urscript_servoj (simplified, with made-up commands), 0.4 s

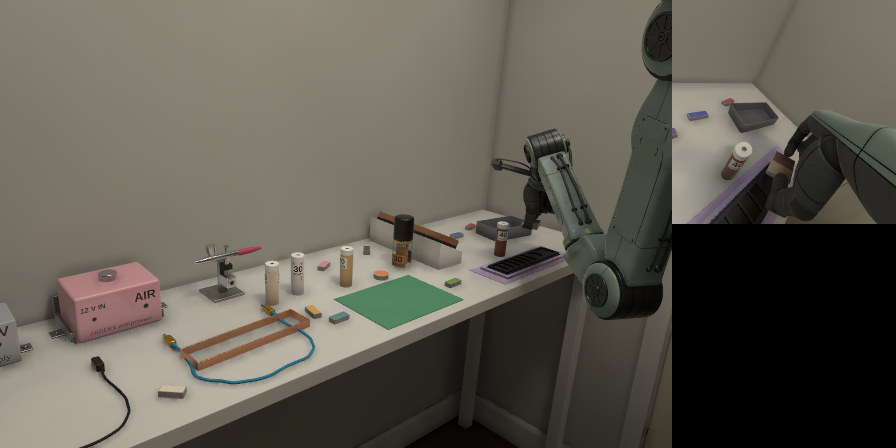R joints 43 2 128 -26 -92 34, 371 -378 876, 7 -13 -99, 7 -99 13, 19, tips 23 29 130, 23 80 131, 8 54 76, -13 52 67. Torso joints 587. Base. Camera 14 966 1280, 55 -78 -31, -81 -58 3
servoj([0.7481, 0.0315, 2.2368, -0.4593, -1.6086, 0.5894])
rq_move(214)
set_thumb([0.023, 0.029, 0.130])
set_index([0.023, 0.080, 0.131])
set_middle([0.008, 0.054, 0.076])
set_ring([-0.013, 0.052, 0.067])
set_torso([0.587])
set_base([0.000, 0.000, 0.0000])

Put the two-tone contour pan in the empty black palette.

servoj([0.7858, 0.1512, 1.9374, -0.6489, -1.6701, 0.7977])
rq_move(248)
set_thumb([0.023, 0.036, 0.127])
set_index([0.024, 0.073, 0.128])
set_base([0.000, 0.000, 0.0002])
